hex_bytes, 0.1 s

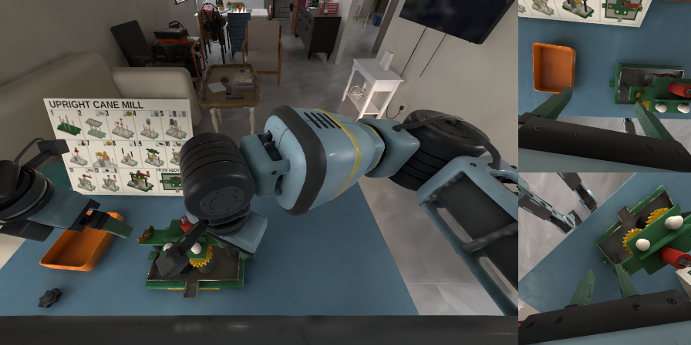R -48 357 131, -1 100 1, -90 -1 43, 38. L -311 331 161, 2 99 16, 98 1 -18, 110. Base. Head 0 48. Camera 516, 0 74 67, 100 0 0

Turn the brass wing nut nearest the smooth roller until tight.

7E787580C800800800A7A800800800800800800000800800800800800
